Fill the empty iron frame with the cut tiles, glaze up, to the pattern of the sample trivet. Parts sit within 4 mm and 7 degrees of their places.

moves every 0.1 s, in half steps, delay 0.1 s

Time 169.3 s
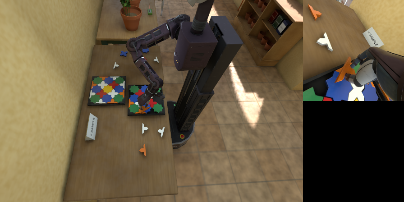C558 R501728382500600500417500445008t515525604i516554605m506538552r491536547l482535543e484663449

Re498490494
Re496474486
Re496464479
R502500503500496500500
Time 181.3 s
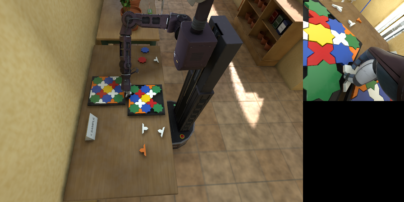C558 R474735415500600500505500400008t518525604i513553605m506538552r491536547l482535543e477640479

Rt498516495i503484495
Rt498515495
Rt498514495i502485495
Rt499513496i502486495
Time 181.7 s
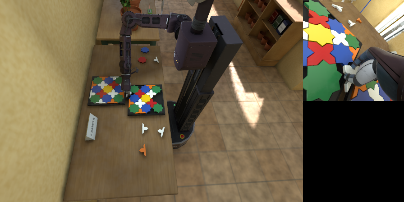C558 R474735415500600500506500400008t516525604i513554605m506538552r491536547l482535543e477640479

Rt499512496
hold
Rt499513496
hold
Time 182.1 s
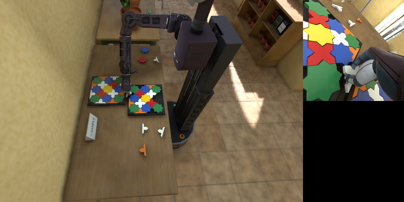C558 R474735415500600500506500400009t516524604i514553605m506538552r491536547l482535543e477640479

R502500499
hold
hold
R503498498
R506498498500498500500
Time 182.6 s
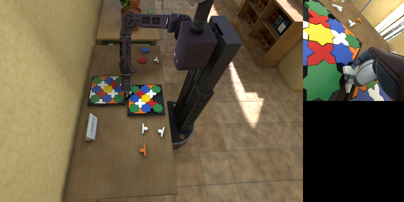C558 R474735415500600500506500400009t515524604i514553605m506538552r491536547l482535543e477640479

R511500498
R516500499
R519500500
R516500499
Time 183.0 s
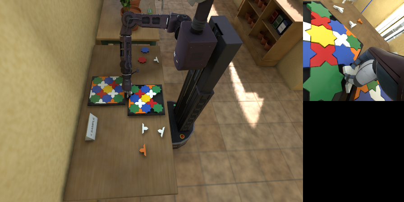C558 R476735415500600500506500400009t515524604i514553605m506538552r491536547l482535543e477639478

R513502498
R506504498t499510497i501490497
R503504498t500503499i500497499
Rt500499500i500501500
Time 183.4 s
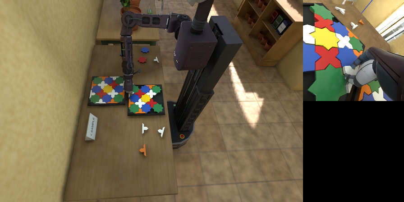C558 R478735415500600500506500400009t515524604i514553605m506538552r491536547l482535543e477638478

Rt500497500i500504500
Rt500497500i500504500
hold
Ri500503500
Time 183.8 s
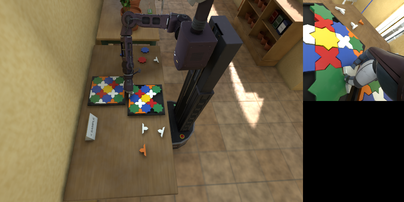C558 R478735415500600500506500400013t514521604i513556605m506538552r491536547l482535543e477638477

Rt501498500
Rt501497500i501503501
hold
hold
R505494508500504500500t500494501i500510501m500499502r500500501l500500501
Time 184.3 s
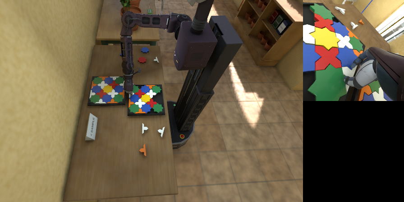C558 R478735415500600500506500400017t515519604i514558605m506538552r491536547l482535543e477638477

R506486517500512500500t498482501i499525500m500499506r501498503l501498502e502478513
R507484533500522500500t498481500i499523499m500499507r500498505l500498504e505484540
R515492567503538501500i499513499m500499506r500499503l500499503e514500579
R522498596503554501500m500500504r500500502l500500502
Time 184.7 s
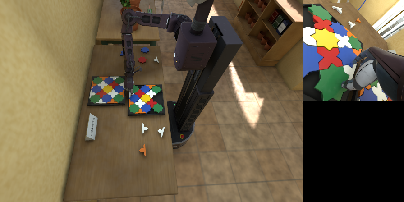C558 R479733421500600499493499400044t514502605i513581605m506536559r492534551l482533546e478636487

R526500612500562500500t499497500r500500502l501500504e546528637
R525496615500566500500m499501502e571540652
R528502616502568499500r500500502l501499502e598554653
R528502616500568500500m500500501r500500502l500500501e624558641
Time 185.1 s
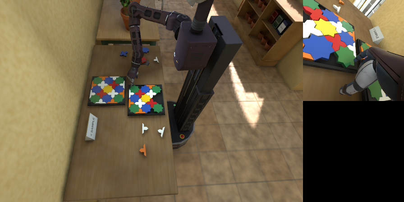C558 R484733446500600500448500415049t513497604i513581605m505537562r492534553l482533549e493645519

R526500617500568500500e638546623
R524500618500568500500r500500502e639530596
R524500621503568501500r500500501e621506569
R523500619503568501500
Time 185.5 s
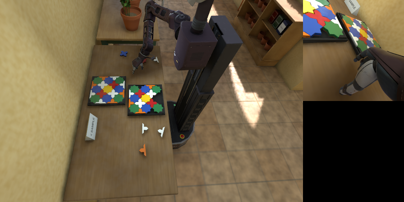C558 R489733469501600499415500447049t512497604i513581605m505537563r492534555l482533550e515651537

R523500616500568500500
R523500616500568500500
R523502616501568502500
R523500619501570502500
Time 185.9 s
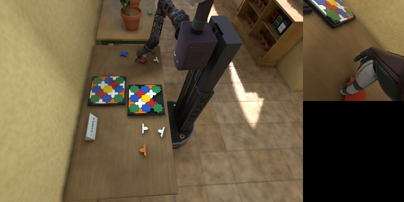C558 R494733499501600499400501503049t512497604i513581605m505537563r492534555l482533550e539645547

R522500617502568499500
R524504613502566499500
R522510607502562499500
R517514589500552500500
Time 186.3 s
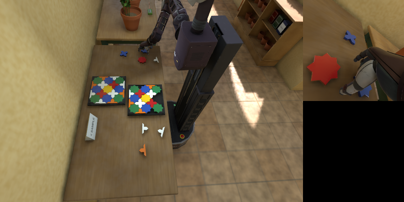C558 R499733522500600499411500546049t512497604i513581605m505537563r492534555l482533550e547640549

R511516560500536500500
R505514533502520499500
R500508512502510499500
R500502500
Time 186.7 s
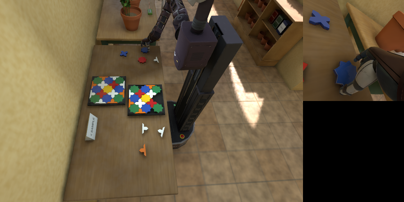C558 R501736537500600499428501570049t512497604i513581605m505537563r492534555l482533550e549640549

R501498497
hold
R501502497
R498512497
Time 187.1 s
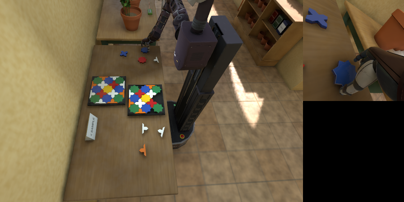C558 R501737537500600499429501571049t512497604i513581605m505537563r492534555l482533550e548640549

R498520497t500505500i500495500
R499518496
R501510497i500495500
R499504498t500504500i500495500
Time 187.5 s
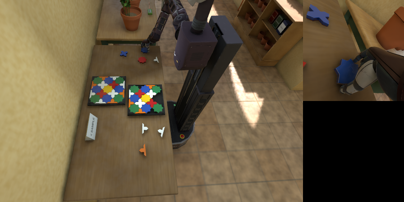C558 R501740537500600499429501571044t512501605i513577605m505537563r492534555l482533550e546642549

Ri500497500
Rt500511500i500489500m500500498r500500499l500500499
Rt501521499i501479499m500500497r500500497l500500498
Rt502529496i502471496l501500498
Rm500500497l501500498
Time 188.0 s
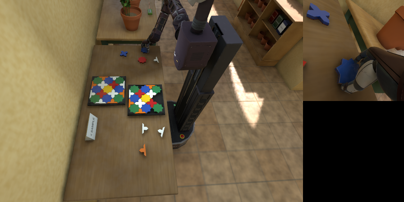C558 R501741537500600499429501571038t512505605i513574605m505537561r492534554l482533549e545642549

Rt502529495i503471495m500500497r500500498l501500498
R499498498t502527496i503473496r500500498
Rt501524497i502476497m500500497r500500498l500500498
Rt501519498i501479498r500500498l500500498
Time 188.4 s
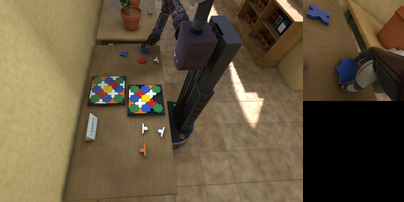C558 R501741537500600499429501571037t512506605i514573606m506537557r492534551l483533546e545642549

Rt501516499i500483499m500500498r500500498
Rt501512499i500487499m500500498r500500498l500500498
R499488498t501512500i501488500m500500498r500501498l500501498
R499474498m500501498
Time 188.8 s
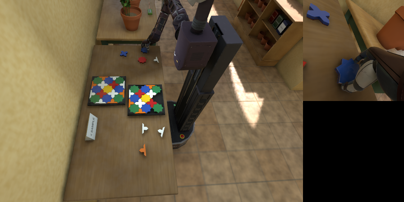C558 R501740537500600499429501571038t513505605i513573605m506537554r492534549l482533544e546641549

R501458497
R501446497t501517499i501483499r500501499l500501499
R497454488501494502500t501526496i501474496l500501500
R491470472501486502500t502530495i502470494
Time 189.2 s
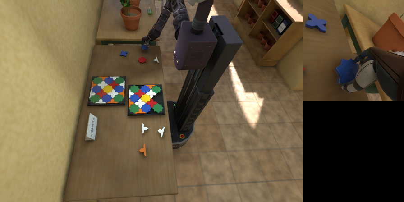C558 R501730536500600500428500569038t513505605i513573606m506538553r492535547l482535543e553637549

R482486447502470499500i502471495r499501500
R473496422502456499500t501526496i502474496
R469500408500450500500t501521498i502479498l500500499
R470500407498450501500t500516499i501483499r500501499
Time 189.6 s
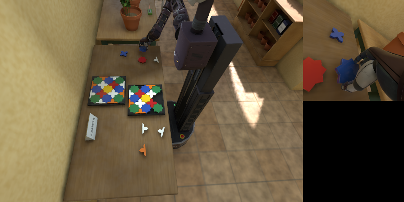C558 R496728521500600501411500545037t513505605i513573605m506538553r491536547l482535543e548639549

R476498427500460500500t500513499i501487499
R485498452500474500500t500511500i500488500
R494500476t501513499i501487499
hold
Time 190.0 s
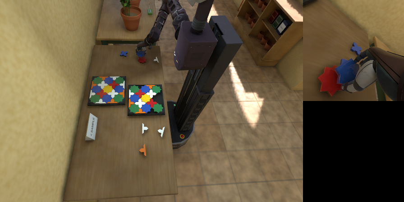C558 R492728510500600501403500526038t512504605i513573606m506538553r491537547l481535542e543642548

Rt501519499i501482499
R500498500500498500500
Rt501515499i501485499
Rt500516499i501484499
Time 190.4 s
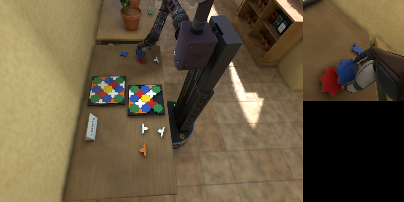C558 R492728510500600500403500525038t513505605i513573606m506538553r491537547l481535542e543642548

Rt501521498i502478498
Ri502479498 B498504500
Rt501520498i502480498 B495513500
Ri501481498 B490524500
B486534501
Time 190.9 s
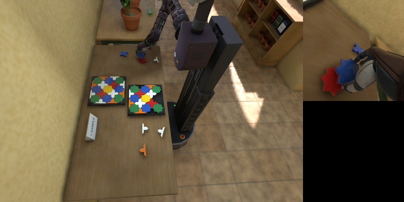C558 R493729508500600500403500525038t512505605i513573606m506538553r491537547l481535542e544642546

Rt501518499i501482499 B483543501
Rt501517499i501483499 B480550501
B477555501
Rt501519498i501481498 B476558501
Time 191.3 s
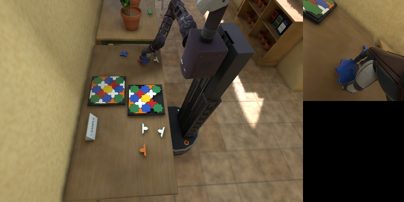C558 R504728487500600500403500525038t512505605i513573606m506538553r491537547l481535542e557642523

Rt501520498i502480498 B476560501
B476560501
Rt501518499i502482499 B477556501
B479551501
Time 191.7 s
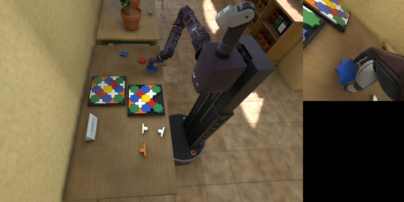C558 R518728462500600500403500524038t512505605i514573606m506538553r491537547l481535542e571642499

Rt501517499i500483499 B482545500
Rt501518499i500482498 B485537500
Rt501520498i500480497 B489526501
Ri501480498 B494516501
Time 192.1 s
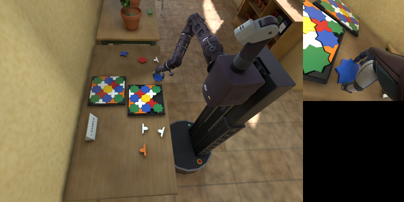C558 R528728446500600500403500524038t512505605i513573606m506538553r491537547l481535542e578642485

R497502502i501481498
Rt501516499i502485499
Rt500513500i501488500
Rt500511500i501490500
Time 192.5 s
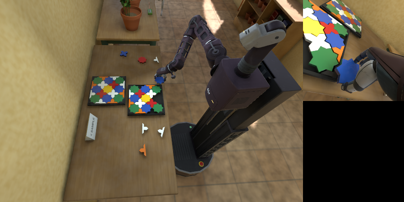C558 R529728442500600500403500524038t512505605i512573605m506538553r491537547l481535542e580642482

Rt500510500i500490500
Rt501514499i501486499l500500501
Rt501522498i501479498r500500501
Rt502523497i502477497
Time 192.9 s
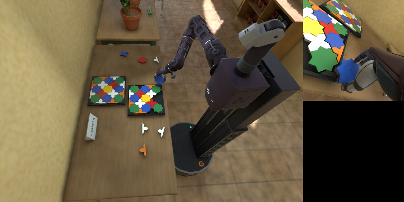C558 R529728442500600500403500524038t512505605i513573605m506538553r491537547l481535543e580642482

Rt501521498i501479498
Rt501519498i502481498
R500500493500498500500t500516499i501484499r500500499
R500502478500490500500t500513499i501486499
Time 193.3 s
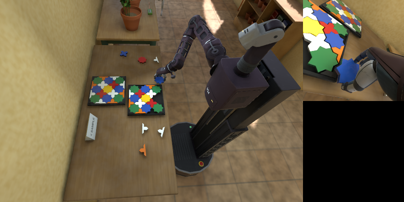C558 R529728442500600500403500524038t512505605i513573605m506538553r491536548l481535543e580642482

R500504457500476500500t501511500i501488500
R502508420500456500500t501510500i501489500
R503512391500442500500t501510500i501491500
R504510378500434500500t501513500i501488500
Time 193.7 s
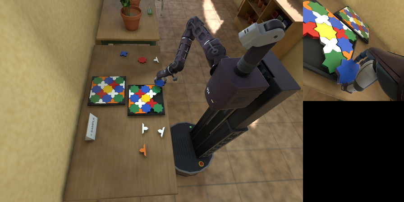C558 R530730430500600500400500500039t512504604i513573605m506538553r492536547l481535543e572647480

R504508385500436500500t501517499i501484499
R504510414500452500500t501518499i501483499
R500512450499472498500t501520498i501480498
R495512477
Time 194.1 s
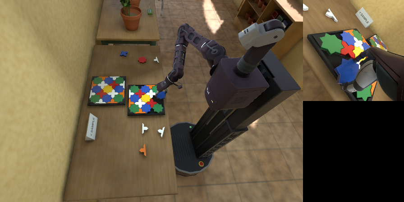C558 R531733408500600501408500460038t513505605i513573606m506538553r492536547l481535543e562655475

R490510492e485500495
R492506498500500500500t501519498i501481498
Rt501517499i501483499
Rt501516499i501484499
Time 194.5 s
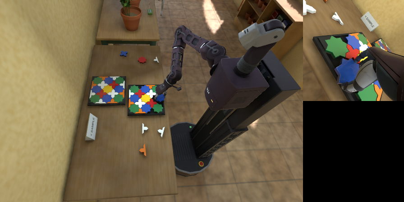C558 R529735407500600500410500457038t513505604i513573605m506538553r492536547l481535543e560655474

Rt501514499i501486499
Rt501513499i501487499
R497500499t500513500
R493502500t500512500i500488500
R487502499t500510500i500490500
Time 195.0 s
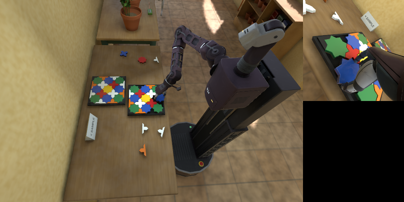C558 R528735407500600500410500457038t512504605i513573605m506538553r492536547l481535543e560655474

R483500497t501509500i500491500
R483498497t501514499i501487499
R484500498t501519498i501481498
R489500498t501520498i501480498
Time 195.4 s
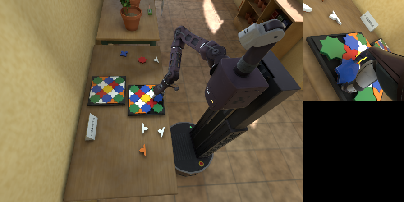C558 R525735407500600500410500457038t513505604i513573605m506538553r492536547l481535543e559655473

R496502498t501514500i501487500
Rt500504500i501496500
Rt500498500i501501500
Rt500496500i500504500
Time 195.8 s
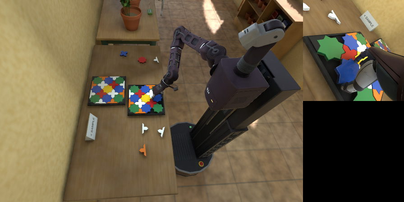C558 R524735407500600500410500457040t513504604i513574605m506538553r492536547l481535543e558655473

Rt500495500i500506500
Rt500495500i500506500m500499504r500500501l500500502
Rt500498500i500503500m500498506r500498505l501498504
Rm500499507r500499504l501497504
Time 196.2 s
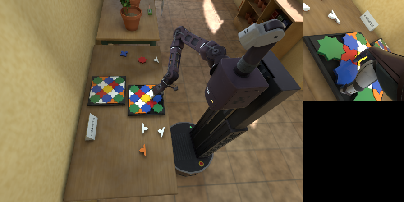C558 R524735407500600500410500457048t513498604i513580605m506536556r492536548l481534545e558655473

Ri500499500m500500505r500498505l501499504
Rm500501504r500500503l500500503
hold
Rr500500502
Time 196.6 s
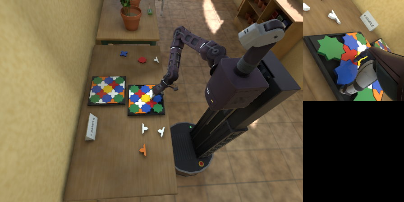C558 R524735407500600500410500457047t513499604i513579605m506537562r492535554l482533549e558655473

hold
R499498496500502500500t500507500i500493500r500499502l501500501
R498488489500506500500t500512500i500488500
R495482477500512500500t500512500i500488500
R492488458501520502500t500511500i500489500
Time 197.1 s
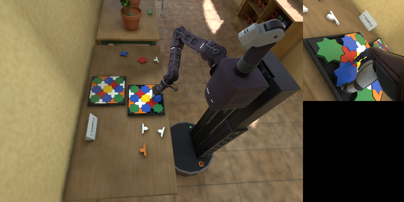C558 R524733405500600500408500462032t513508605i513569605m506537562r492534556l482533550e556656472

R486496442501526502500t500508500i500495500
R481498431500526500500t500502500i500496500
R480500425500524500500t500501500i500498500e435542433
R481500424500518500500t500501500i500496500e439536428
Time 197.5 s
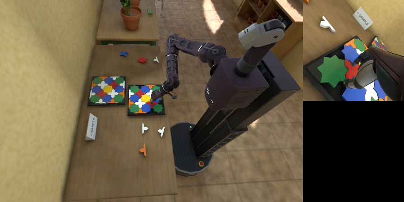C558 R520733390500600500402500480023t513514605i513563605m506537562r492534556l482533550e544665459

R480500425500510500500t501512498i501488498m500500498r500500498l500500498e449530429
R480500425t500506499i500494499m500499500r500500499l500500499e447516427
R481498424501498502500t500499500i500503500r500500501l500499500e440496422
R482498426501492502500t499495501i499507501m500500501r500500501l500500501e447488430
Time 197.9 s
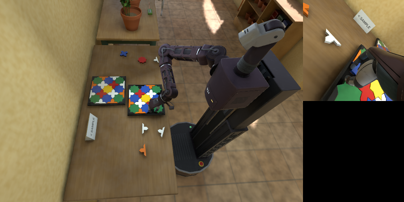C558 R516733374500600500401500484013t513521604i513556605m506536562r492534555l482533549e531669443

R481498427500486500500e462494439
R481498427500478500500e472496446
R482500428500472500500e477494450
R481498427500464500500e478488452
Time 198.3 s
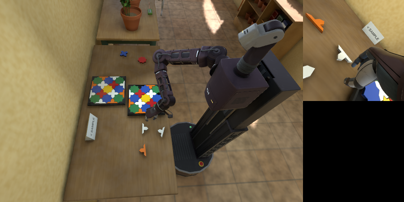C558 R511733358500600500405500469020t512517605i513561605m506537562r492534555l482533550e524667429

R482498426500458500500e479484457
R481498424498452501500e479478457
R482500426498446501500
R482500428500440500500
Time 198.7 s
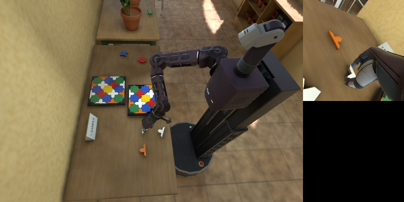C558 R507733342500600500422500438020t512517605i513561605m506537562r492534555l482533550e520663419

R482500426500432500500
R483500427499426498500
R485502433499428498500
R487500451498448501500e490446423
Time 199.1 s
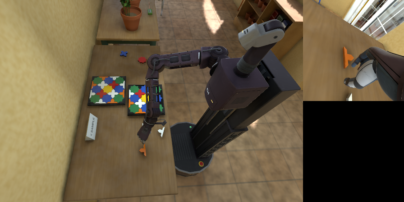C558 R504734328501600501458501409020t512517605i513561605m506537562r492534555l482533550e516656409

R493500471498468501500e498458442
R497502485500480500500
R492502484499484503500e503492467
R494502483499482503500e504532509
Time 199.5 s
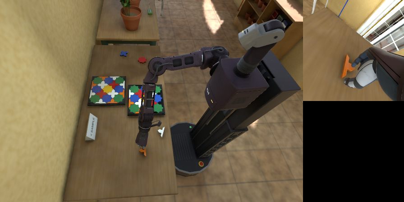C558 R502734321499600500483500402020t512517605i513561605m506537562r492534555l482533550e516645392

R498504487500480500500e504554521
R497504488499480498500
R499504484500480500500
R498506482500478500500
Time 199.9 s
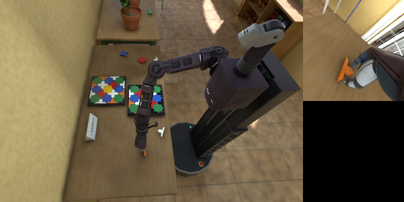C558 R501735318500600500497500400020t512517605i513561605m506537562r492534555l482533550e517657395

R497510481500476500500
R498508487500482500500
hold
hold
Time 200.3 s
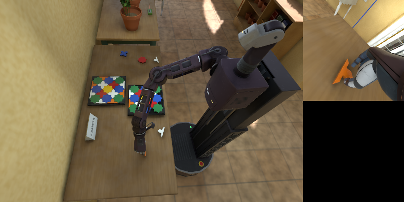C558 R500737315501600500510500400020t512517605i513561605m506537562r492534555l482533550e519663393

R503500501
hold
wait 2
R504500499
hold
